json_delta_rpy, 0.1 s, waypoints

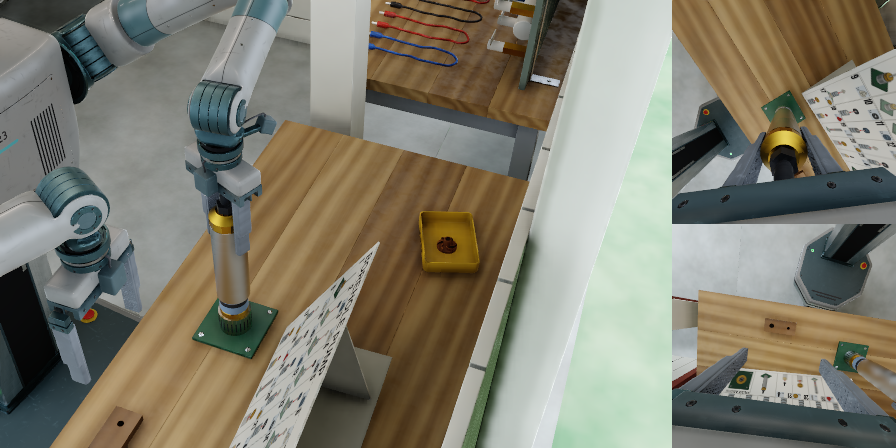R 503 -262 268, 0 0 -100, -12 99 0, 128. L 522 22 234, 0 -1 -100, 96 -28 0, 59. Base. Camera 1119 -796 1221, -32 65 -69, 89 46 2

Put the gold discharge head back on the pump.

{"right": {"position": {"x": -0.5, "y": 0.4, "z": 0.4}, "rotation": {"roll": -0.3, "pitch": 0.2, "yaw": -0.8}}, "left": {"position": {"x": -1.8, "y": -1.0, "z": -33.5}, "rotation": {"roll": 0.1, "pitch": 0.2, "yaw": -0.9}, "grip": 0.38}, "base": {"forward": 0.1, "left": -0.1, "turn_left": 0.0}}
